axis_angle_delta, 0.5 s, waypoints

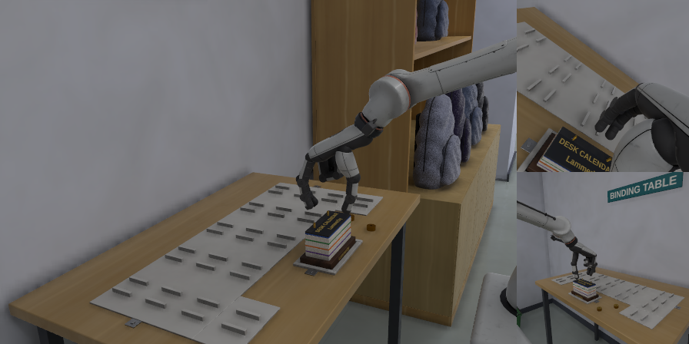R 520 26 129, 1 3 -100, 100 -3 1, 65, tips 21 23 177, 34 110 178, 9 109 178, -14 58 84, -31 56 77. Base. Camera 137 1026 542, 47 -83 -30, -88 -48 -5

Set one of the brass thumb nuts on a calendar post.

position: 0.0 0.0 0.2; rotation: -0.13 0.92 0.37 0.2; gripper: 6.5; thumb: 0.0 -0.1 0.0; index: 0.0 0.0 0.0; middle: 0.0 0.0 0.0; ring: 0.0 -0.1 1.0; little: 0.0 0.0 0.7
base: 0.0 0.0 0.0
